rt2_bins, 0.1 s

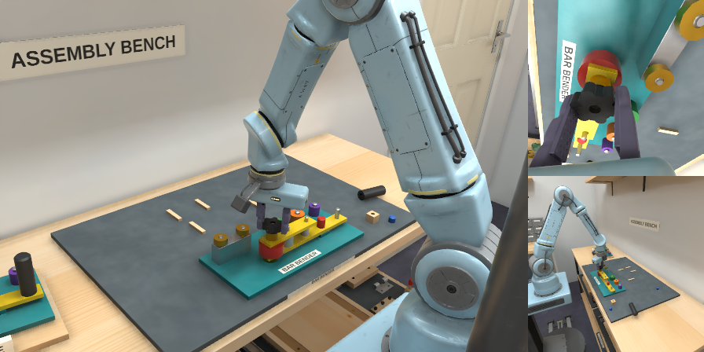R 437 20 102, 1 0 -100, 87 50 1, 36. Base. Camera -161 614 622, 64 -63 -44, -68 -73 5

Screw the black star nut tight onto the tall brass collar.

0 128 128 128 128 129 128 91 128 128 128
